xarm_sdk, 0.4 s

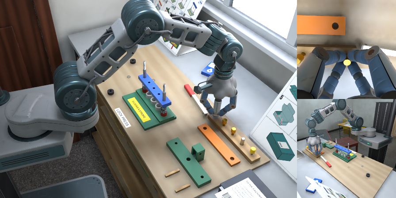R 672 -82 58, 0 0 -100, 55 84 0, 13, tips 0 -14 158, 16 0 158, 0 17 158, -16 0 158. Base. Camera 217 -792 826, 21 72 -66, 96 -29 -2
arm.set_servo_cartesian([672.2, -82.2, 58.2, -179.9, 0.0, 146.8])
arm.set_gripper_position(67)
arm.move_thumb(0.0, -14.3, 157.8)
arm.move_index(16.0, 0.0, 157.7)
arm.move_middle(0.0, 17.2, 157.9)
arm.move_ring(-15.6, 0.0, 158.2)
base.move(0.0, 0.0, 0.0)

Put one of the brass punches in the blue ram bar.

arm.set_servo_cartesian([672.1, -82.2, 69.4, -179.8, 0.0, 146.8])
arm.set_gripper_position(0)
arm.move_thumb(0.0, -3.3, 151.8)
arm.move_index(1.0, 0.0, 148.7)
arm.move_middle(0.0, 1.2, 148.9)
arm.move_ring(0.0, 0.0, 149.4)
